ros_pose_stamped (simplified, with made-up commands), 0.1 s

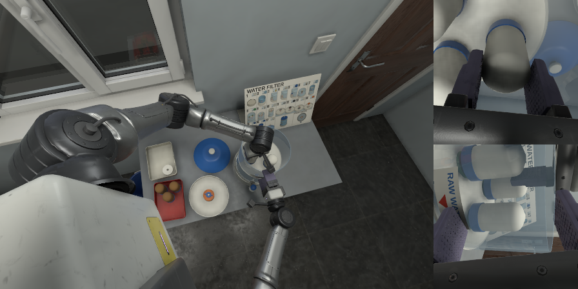R 445 85 1032, 27 95 -17, 5 16 99, 94. L 457 193 1034, 0 0 -100, -97 26 0, 46. Base. Head 60 69. Camera 188 49 1820, 18 31 -93, 87 -50 0
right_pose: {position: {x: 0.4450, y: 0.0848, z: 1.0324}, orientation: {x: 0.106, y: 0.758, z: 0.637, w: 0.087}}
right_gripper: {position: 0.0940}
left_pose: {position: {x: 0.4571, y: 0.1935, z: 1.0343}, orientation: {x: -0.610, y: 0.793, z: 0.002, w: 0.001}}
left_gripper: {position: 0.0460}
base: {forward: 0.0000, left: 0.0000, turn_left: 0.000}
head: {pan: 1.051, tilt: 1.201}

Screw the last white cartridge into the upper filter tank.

right_pose: {position: {x: 0.4426, y: 0.0826, z: 1.0276}, orientation: {x: 0.106, y: 0.765, z: 0.629, w: 0.089}}
left_pose: {position: {x: 0.4553, y: 0.1920, z: 1.0324}, orientation: {x: -0.392, y: 0.920, z: 0.000, w: -0.003}}
left_gripper: {position: 0.0349}
head: {pan: 1.049, tilt: 1.200}
